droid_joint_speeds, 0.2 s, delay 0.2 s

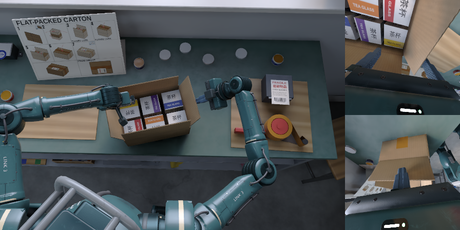R joints 58 52 -55 69 108 -83 -96, 528 -293 183, 1 64 -77, -96 -20 -18, 0. L joints 98 13 -109 88 84 -73 89, 509 25 190, 23 7 -97, -22 97 2, 110. Torso joints 488. Base. Camera 123 -194 1265, 30 0 -95, 1 -100 0

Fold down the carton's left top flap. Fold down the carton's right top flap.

[-0.02, -0.02, -0.18, 0.29, -0.01, 0.28, 0.23, 1.00, -0.15, -0.45, 0.05, -0.56, 0.02, -0.03, -0.09, 0.00, 0.006, 0.000, 0.000, 0.00]
